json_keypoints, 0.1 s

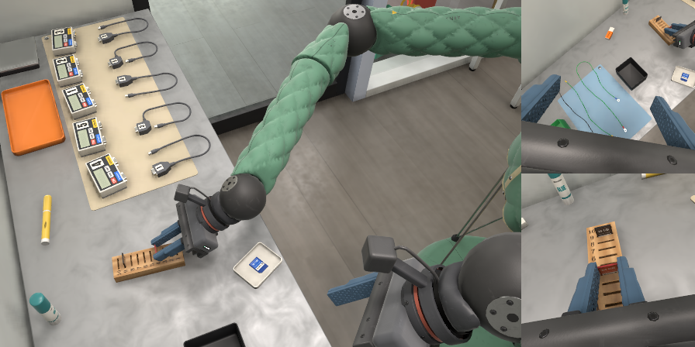R 825 481 43, 68 49 -54, 59 -81 0, 23. L 471 656 372, 66 17 -73, -9 -95 -30, 110. Camera 473 851 892, 21 -57 -79, -94 -35 0
{"right": {"points": [743.1, 422.5, 108.7, 812.1, 498.9, 43.4, 837.4, 464.1, 43.5]}, "left": {"points": [392.1, 635.2, 460.1, 465.2, 593.9, 352.5, 477.1, 717.3, 391.8]}}

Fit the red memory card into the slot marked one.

{"right": {"points": [743.6, 422.1, 116.6, 819.3, 489.3, 51.4, 831.1, 473.1, 51.5]}, "left": {"points": [391.9, 635.0, 460.1, 465.1, 593.8, 352.5, 477.0, 717.1, 392.0]}}
